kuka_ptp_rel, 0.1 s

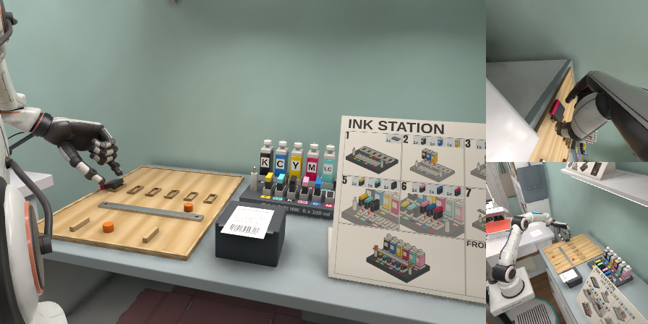R joints -46 50 68 -85 87 28, 666 323 50, 1 -71 -70, 100 3 -1, 37, tips 21 26 177, 21 106 178, 9 62 105, -14 57 94, -31 56 84. Torso joints 472. Base. Camera -72 -251 347, 93 23 -28, 24 -97 2

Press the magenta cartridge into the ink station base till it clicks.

PTP_REL {A1 0.01, A2 0.36, A3 -0.02, A4 -0.01, A5 -0.24, A6 0.40}
GRIP(36.4)
